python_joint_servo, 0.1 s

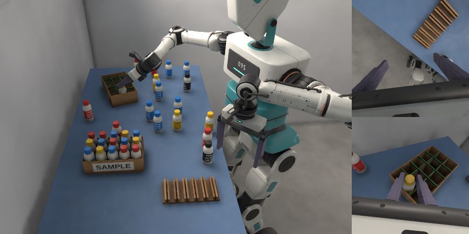R joints 70 68 -76 114 -146 95 96, 521 -473 116, 46 -58 -67, -79 -61 0, 33. L joints 143 64 -125 119 115 -92 74, 361 300 214, 0 0 -100, 42 -91 0, 128. Torso joints 364. Base. Camera 872 880 919, -35 -72 -60, -90 44 0
right.servo_j([1.227, 1.188, -1.327, 1.993, -2.547, 1.652, 1.673])
right.gripper.move(0.033)
left.servo_j([2.496, 1.121, -2.184, 2.081, 2.008, -1.610, 1.286])
left.gripper.move(0.128)
torso.move(0.364)
base.move(0.000, 0.000, 0.000)

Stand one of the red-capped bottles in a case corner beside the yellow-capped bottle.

right.servo_j([1.240, 1.190, -1.316, 1.997, -2.534, 1.666, 1.659])
right.gripper.move(0.041)
